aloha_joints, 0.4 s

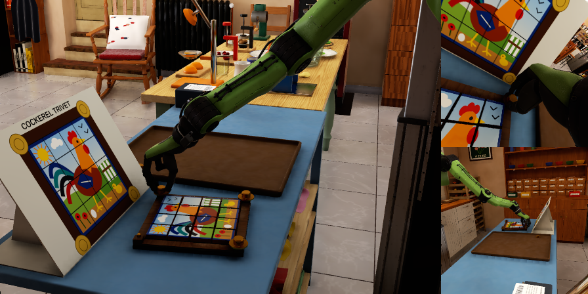R joints 13 38 49 -56 78, 413 -613 46, 1 -1 -100, 9 -100 2, 21, tips 14 27 124, 24 61 125, 6 64 125, -10 43 56. Torso joints 865. Base. Camera 1370 31 605, -83 -42 -37, -45 89 1
[0.232, 0.663, 0.853, -0.974, 1.364, 0.22, 0.014, 0.027, 0.124, 0.024, 0.061, 0.125, 0.006, 0.064, 0.125, -0.010, 0.043, 0.056, 0.865, 0.000, 0.000, 0.000]

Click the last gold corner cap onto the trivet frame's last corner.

[0.234, 0.711, 1.000, -1.166, 1.384, 0.35, 0.015, 0.022, 0.124, 0.024, 0.071, 0.125, 0.006, 0.071, 0.125, -0.010, 0.041, 0.064, 0.865, 0.000, 0.000, 0.000]
